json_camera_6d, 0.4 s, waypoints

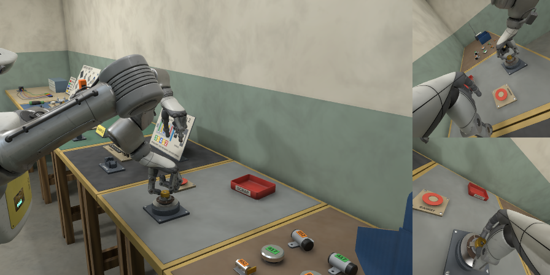R -127 173 1140, 1 96 28, 99 -5 14, 10, tips 17 32 121, 19 70 123, 7 47 70, -11 45 62. L -122 -4 1388, 2 96 27, -68 -19 71, 44, tips 12 -9 134, 16 -93 135, 7 -47 80, -10 -43 71. Base. Camera 556, -1 -96 -29
{"right": {"position": [-0.127, 0.173, 1.140], "rotation": [-0.153, -0.277, 0.948, 0.988, -0.051, 0.144], "gripper": 0.010, "thumb": [0.017, 0.032, 0.121], "index": [0.019, 0.070, 0.123], "middle": [0.007, 0.047, 0.070], "ring": [-0.011, 0.045, 0.062]}, "left": {"position": [-0.122, -0.004, 1.388], "rotation": [-0.738, 0.199, -0.645, -0.675, -0.190, 0.713], "gripper": 0.044, "thumb": [0.012, -0.009, 0.134], "index": [0.016, -0.093, 0.135], "middle": [0.007, -0.047, 0.080], "ring": [-0.010, -0.043, 0.071]}, "base": [0.000, 0.000, 0.000]}

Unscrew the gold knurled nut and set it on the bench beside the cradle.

{"right": {"position": [-0.127, 0.172, 1.139], "rotation": [-0.848, -0.152, 0.509, 0.531, -0.244, 0.812], "gripper": 0.000, "thumb": [0.017, 0.042, 0.119], "index": [0.020, 0.060, 0.119], "middle": [0.007, 0.048, 0.068], "ring": [-0.011, 0.046, 0.060]}, "left": {"position": [-0.122, -0.004, 1.388], "rotation": [-0.737, 0.199, -0.645, -0.675, -0.191, 0.713], "gripper": 0.044, "thumb": [0.012, -0.009, 0.134], "index": [0.016, -0.092, 0.135], "middle": [0.007, -0.047, 0.081], "ring": [-0.010, -0.043, 0.071]}, "base": [0.000, 0.000, 0.000]}
